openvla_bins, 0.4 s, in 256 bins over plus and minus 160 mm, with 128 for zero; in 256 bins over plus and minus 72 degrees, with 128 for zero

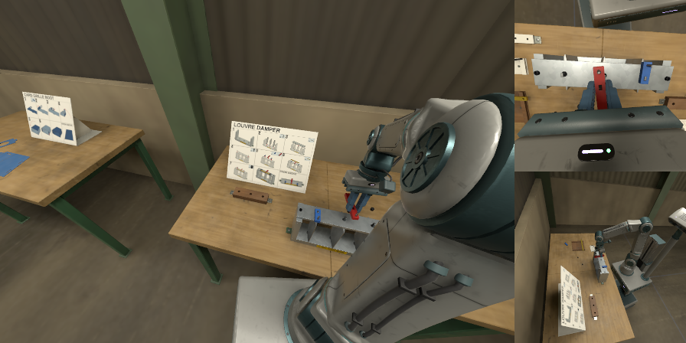R 305 113 542, -7 85 53, -99 -12 6, 17. Base. Camera 679, 0 -72 -69

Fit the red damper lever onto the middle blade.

121 140 131 128 135 135 0 128 128 128
